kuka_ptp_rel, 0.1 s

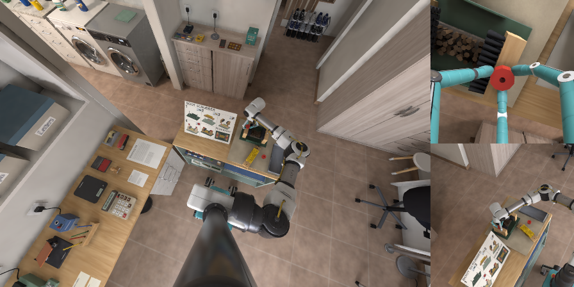R joints 75 20 -90 78 76 -82 -22, 647 -48 128, 0 0 -100, 14 99 0, 29, tips 0 -21 198, 18 11 199, -18 10 199. Torso joints 507. Base. Camera 31 13 1186, 34 13 -93, 34 -94 0

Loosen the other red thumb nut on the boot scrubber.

PTP_REL {A1 0.53, A2 -0.07, A3 -0.77, A4 -0.17, A5 0.70, A6 0.49, A7 -11.77}
GRIP(14.1)
